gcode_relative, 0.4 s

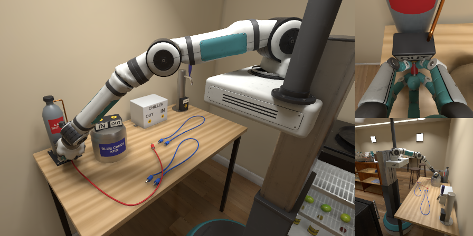R 658 492 52, 67 -1 -74, -61 -58 -54, 24, tips 0 -20 147, 19 -6 147, 2 18 145, 12 -17 93, -15 6 145. Base. Camera -161 669 606, 61 -65 -45, -71 -70 5

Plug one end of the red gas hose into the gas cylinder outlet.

G91 G1 X-0.2 Y1.0 Z4.3 A0.0 B0.0 C0.0 S6.6
M100 (thumb) 0.0 -0.9 0.2
M100 (index) 0.8 -1.2 0.7
